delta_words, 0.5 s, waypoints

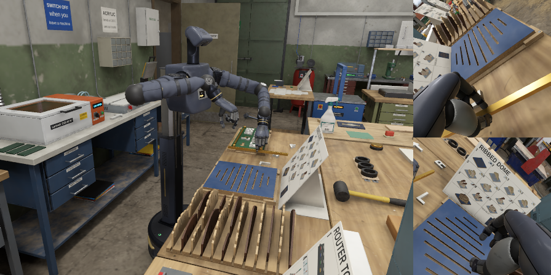R 111 382 1296, 0 100 0, 98 0 -21, 19, tips 15 23 125, 15 71 125, 6 44 74, -10 40 66, -21 39 59. L 301 588 1538, -1 100 -5, 24 6 97, 1, tips 15 -34 124, 16 -56 126, 6 -44 66, -10 -40 59, -21 -40 54. Base. Camera 653, 1 32 95, 100 -2 0

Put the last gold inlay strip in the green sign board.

R away 1 tipaway 0 open 1t500499499i500500500m500500500r500500500l500500500 L right 31 up 11 away 92 ccw 26 close 1t500492498i501508497m500499498r499498498l500499498 B500500500
